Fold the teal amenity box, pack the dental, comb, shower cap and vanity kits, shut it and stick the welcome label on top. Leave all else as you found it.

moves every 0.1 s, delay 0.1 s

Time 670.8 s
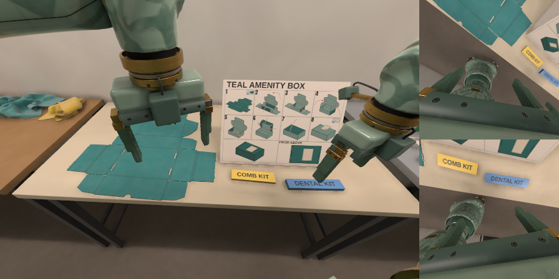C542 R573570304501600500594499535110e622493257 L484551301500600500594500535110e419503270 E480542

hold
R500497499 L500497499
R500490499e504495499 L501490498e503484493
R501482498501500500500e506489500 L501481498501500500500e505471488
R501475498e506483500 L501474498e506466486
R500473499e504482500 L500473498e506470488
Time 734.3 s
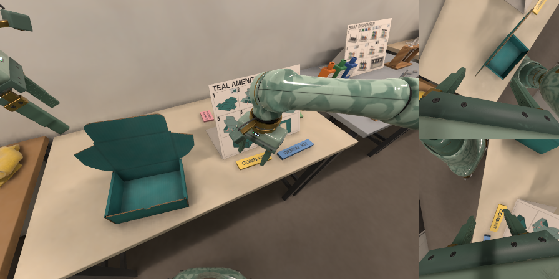C549 R533596320501600500424500565063e601538298 L420555316518597516566500425100e369540261 E500549

B527466464
B528466463
B528466463
B527467464
B527468465
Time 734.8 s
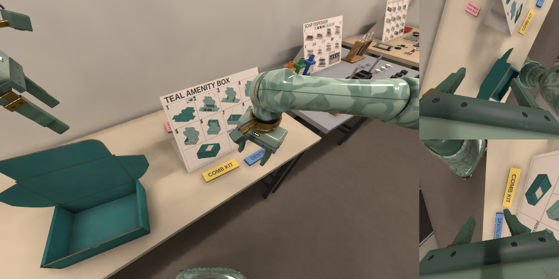C549 R533596320501600500424501565063e601538298 L420555316518597516566500425100e369540261 E500549

B527468465
B526469466
B525469467
B523471469
B522473471
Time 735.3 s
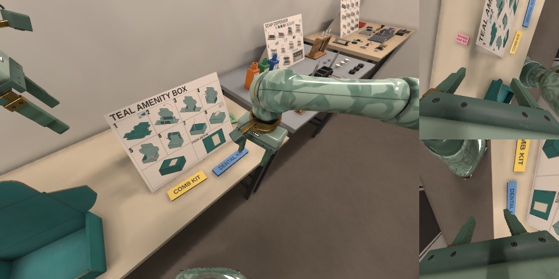C549 R533596320501600500424501565063e601538298 L420555316518597516566499425100e369540261 E500549

B521475472
B520476474
B518478476
B516480479
B515482481
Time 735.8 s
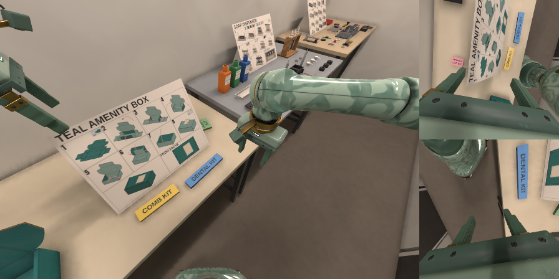C549 R533597320501600500424500565063e601538298 L420555316518597515566500425100e369540261 E500549

B513485483
B511488486
B509490489
B506492492
B504495495
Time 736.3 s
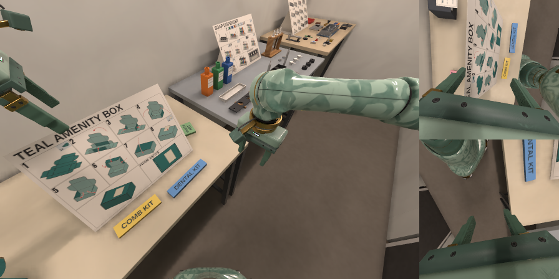C549 R533596320501600500424500565063e601538298 L420555316518597516566500425100e369540261 E500549

B502498497
hold
hold
hold
hold
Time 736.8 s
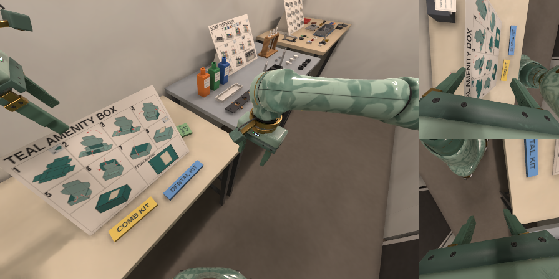C549 R533596320501600500424501565063e601538298 L420555316518597516566500425100e369540261 E500549

hold
hold
R475508502 L474500504501500501500
R449517505 L448499508503500503500
R436521506 L434500510503500503500
R437521505 L435500510503500503500
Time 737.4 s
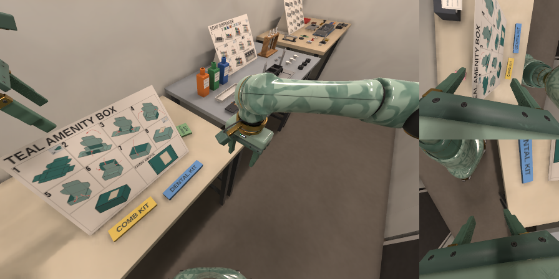C549 R522600321501600500424501565063e591540303 L409554318517597517566502425100e367540256 E500549

R439521505500500501500 L437499509503500504500
R439521506 L437499510504500504500
R438521506 L436502512504500504500
R441519505 L437505515503499504500e503509507
R464512503 L439507518503499504500e506512517
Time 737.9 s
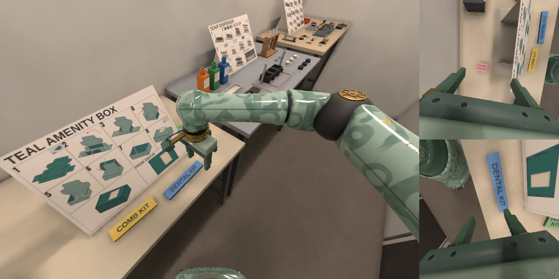C549 R490611325501600499424502565063e559548308 L375555323512597522565509425100e365539249 E500549

R487504501 L444509519503500504500
R499500501501500502500 L467506512
R500499500 L489502504
L499499500501499502500
hold
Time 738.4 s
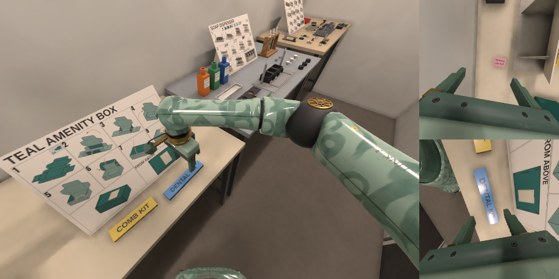C549 R480614325500600500424500564063e549550306 L353558330508596525565514425100e368543257 E500549

L500500500
hold
hold
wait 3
L501501500
L503502501500501499500
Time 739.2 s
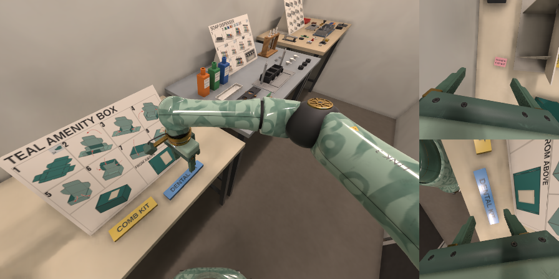C549 R480614325500600500424500565063e550550307 L353558330507596526565515426100e368543257 E500549

L506505503499502499500e500498499
L509508504499503498500e499496498
L512511505499504498500e499497498
L514514505498504497500e499495498
L514518505498504496500e499496498
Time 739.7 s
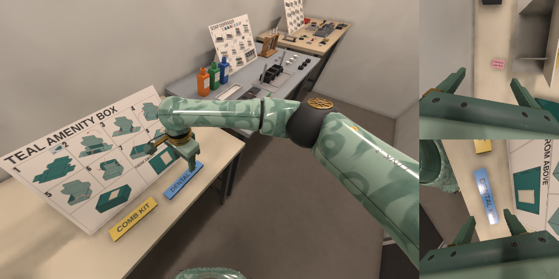C549 R480614326500600500424500565063e550550307 L357562332510597524562513423100e367542256 E500549

L513521504498504496500e498494497
L513525503498504495500e498494496
L511527502499503495500e498497495
L509530501499502495500e498496494
L506534498499501495500e498497493
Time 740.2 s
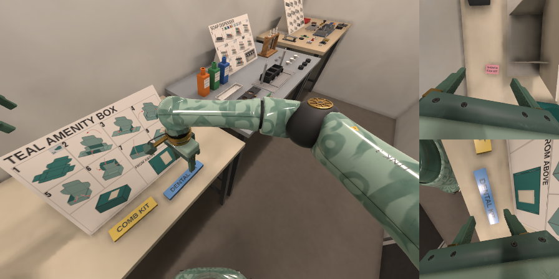C549 R480614325500600500424500565063e550550306 L364574334519596519558505418100e367540255 E500549

L502535496499499495500e497496493
L499536494500498496500e497497492
L496536492501498497500e497500490
L494535490501498497500e497498492
L492535488501496498500e497498492
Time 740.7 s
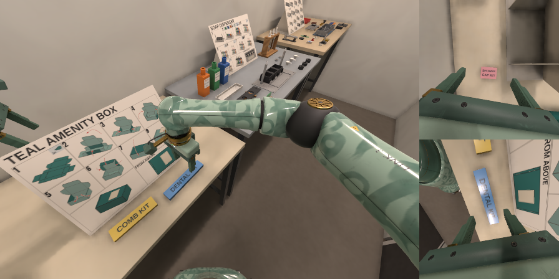C549 R480614326500600500424500565063e550550306 L364594332526595518558499419100e366539251 E500549

L490532487501496499500e497500491
L490530486501496499500e497501493
L490526487501496500500e498501493
L490522488501497501500e498501494
L492518489500498501500e499501495
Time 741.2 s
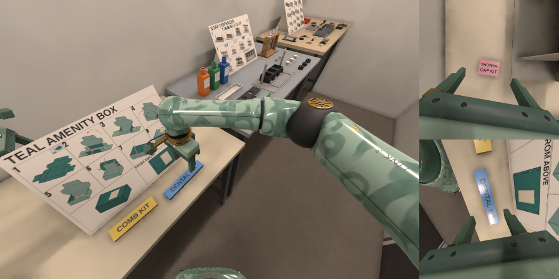C549 R480614325500600500424500565063e550550307 L359610325527594521564499423100e365538247 E500549

L494513491500498500500e499501496
L496509494500498500500e500500496
hold
L500500499
hold
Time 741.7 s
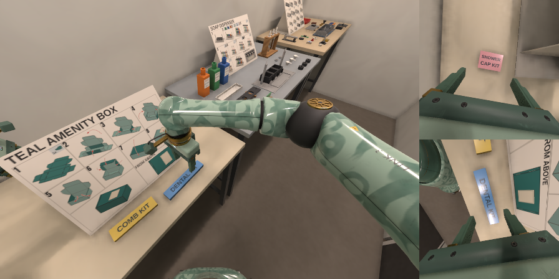C549 R480614326500600500424500565063e550550307 L356617322526594523566500425100e364539245 E500549

hold
R499503499500499500500 L501503501
R495519495500498500500 L508517505500499500500
R491536491500497500500 L514532509500498500500
R492545492500497500500 L515540511500498500500
R495545495 L513539510
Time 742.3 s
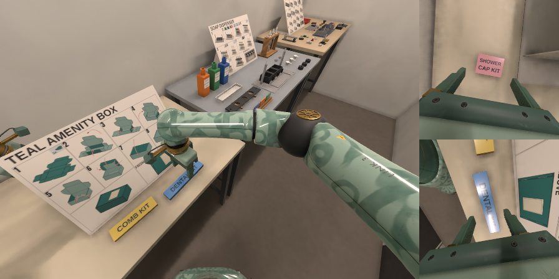C549 R478625323500600500421500562063e547556305 L360626324526594523567499426100e365540249 E500549

R498532498 L509528506
R500518499501500500460 L505516503501499501460e502511506
R500507499501500500460 L501506501501499501460
R500502499500500500460 L500502500500500500460
R500501500500500500490 L500501500500500500490
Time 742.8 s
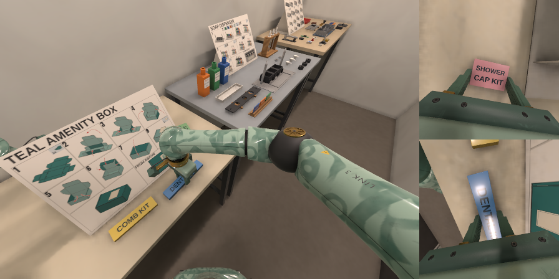C549 R477636322500600500421500561034e544564302 L364637327525594523568500427074e367545256 E500549

R501500500500500500490 L500500500500500500490
R501498500500500501490 L500498500500500500490
R500494500 L500494500
R500481500500500500500 L497481497
R500468500 L494468494
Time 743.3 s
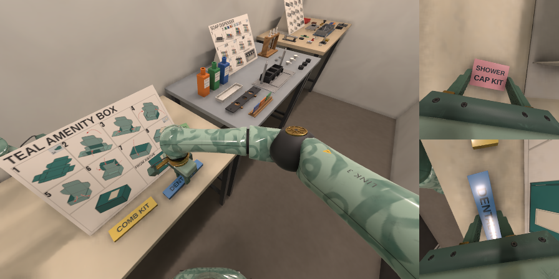C549 R477635322500600500421500561034e545564302 L364635327525594523568500427074e367545255 E500549

R500462499 L492453492500498500500
R505464498 L491443491499496500500
R526473491 L492438492499494500500
R548483483 L495436494499494500500
R560488478 L500436497499494500500
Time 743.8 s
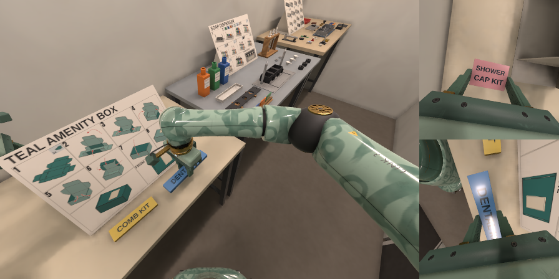C549 R484618320499600501421499561034e552554306 L359607323523594525573500432074e364539242 E500549

R562489477 L502436498499494500500
R561489477 L504436498499494500500
R561489478500500498500 L506437497499494500500
R562490478 L513438496499494500500
R558490479 L522442495499494500500
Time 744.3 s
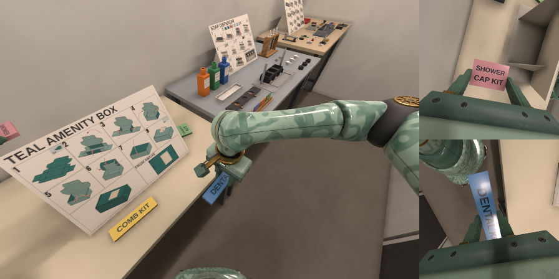C549 R516611308499600501421499561034e585547304 L361573322519594527581500441074e363536237 E500549

R536494486 L536454494499493500500
R513498494 L549468493499493500500
L558483493498493499500
R500501500 L563493493498494499500
L566497493499495499500e502492511
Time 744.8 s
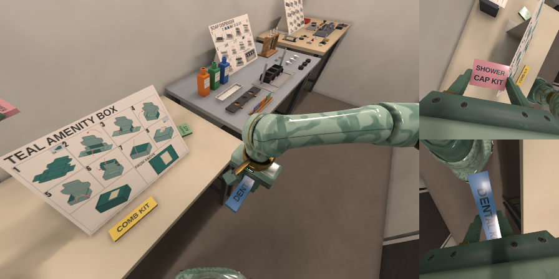C549 R529609303500600500421500561034e600544298 L384555319514595528588501453074e363533238 E500549

Re500499499 L566498492499495499500e503488514
L565499492499494499500e506485520
L561499493499494499500
L539500495
R500499500 L515500497
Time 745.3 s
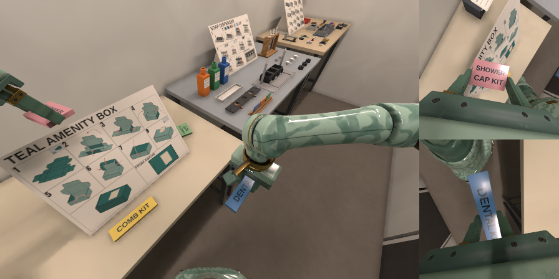C549 R529609303500600500421500561034e600545298 L416554316511595529593501462074e365527247 E500549

hold
L500500499500500500500
L501500500
hold
hold
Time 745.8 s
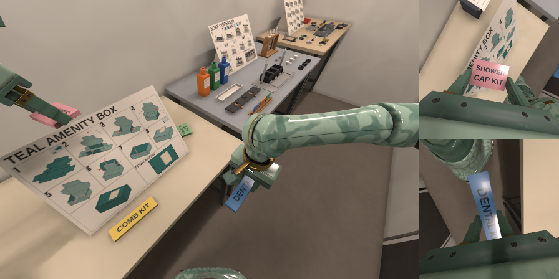C549 R529609303500600500421500561034e600544298 L418554316511595529593500462074e366526249 E500549

hold
B500500502
B499502508
B496505517
B494507527
B493510536
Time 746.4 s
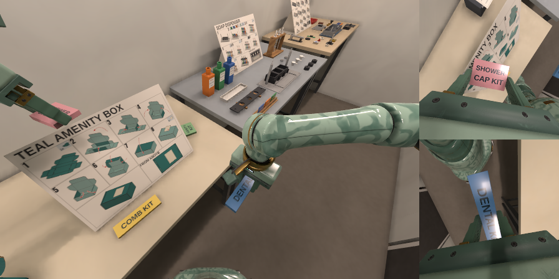C549 R529609303500600500421500561034e601544297 L418554315511595529593500462074e366526250 E500549

B491512545
B490513553
B488515560
B486517566
B485519571
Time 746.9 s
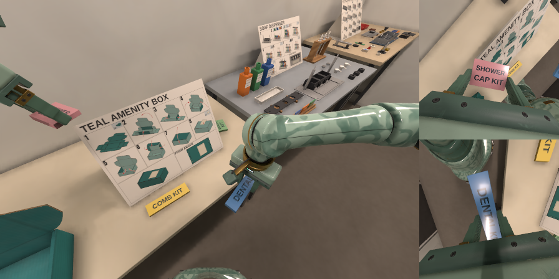C549 R529609303500600500421500561034e603544296 L418554316511595529593500462074e367526252 E500549

B484520576
B484520579
B483521582
B483521583
B483521582
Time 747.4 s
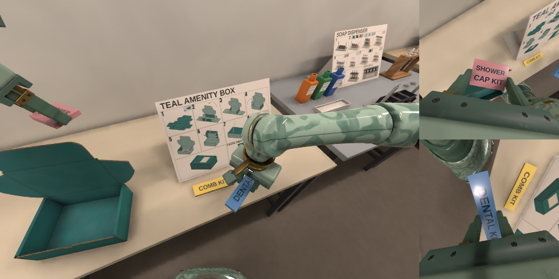C549 R529609303500600500421500561034e604544296 L418554316512595529593500462074e368526254 E500549

B483521581
B483520579
B484519576
B486518571
B487517565
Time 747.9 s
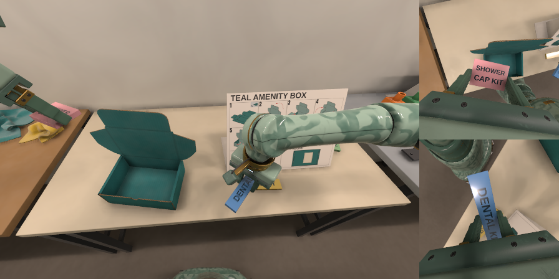C549 R529609303500600500421500561034e603544296 L418554316512595529593500462074e368526253 E500549

B488516559
B489514552
B491511544
B493509535
B495507526
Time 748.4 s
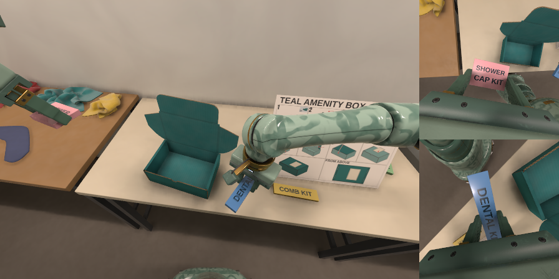C549 R529609303500600500421500561034e602544298 L418554316512595529593500462074e367526251 E500549

B497505517
hold
hold
hold
hold
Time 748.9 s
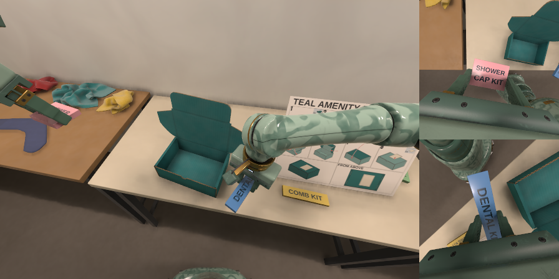C549 R529609303500600500421500561034e600544298 L418554316511595529593500462074e366526249 E500549

hold
R484499510500514500500
R469498521500527500500
R461498525500532500500
R461498525500533500500
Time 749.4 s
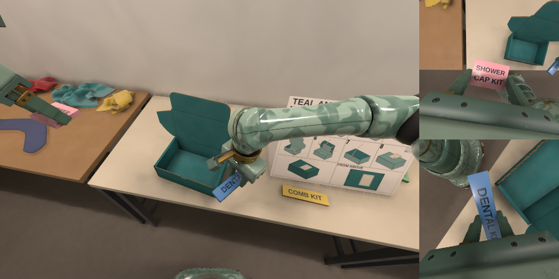C549 R520609309501600500439501579034e593543302 L418554316511595529593500462074e366526249 E500549

R462498524500533500500
R462498524500532501500
R462498525500532501500
R462498525500533500500
R462498524501533500500
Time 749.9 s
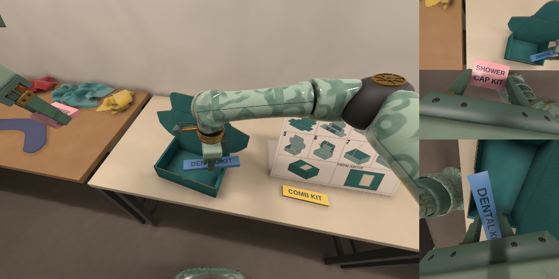C549 R500608323501600499495501600034e571539308 L418554316511595529593500462074e366526249 E500549

R464502522501531500500
R473519517501523501500
R484539510501514501500
R493555505
R498561501500502501500
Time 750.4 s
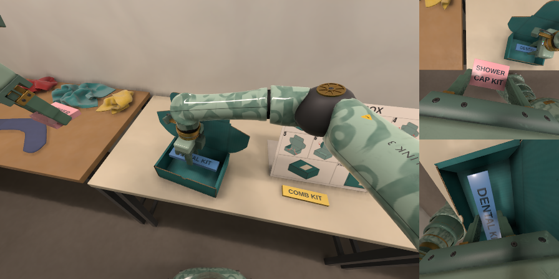C549 R486619332501600500536500593034e552543308 L418554316511595529593500462074e366526249 E500549

R500547499
R500528499501500500512
R500511499
hold
R501501500
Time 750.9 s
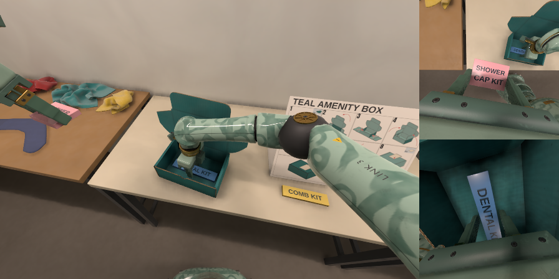C549 R486636332500600500537500593046e548557305 L418554316512595529593500462074e366526249 E500549

R501500502502500500500
R504496509512500496500
R508492517522500491500
R509491520527500489500
R508492519527500489482
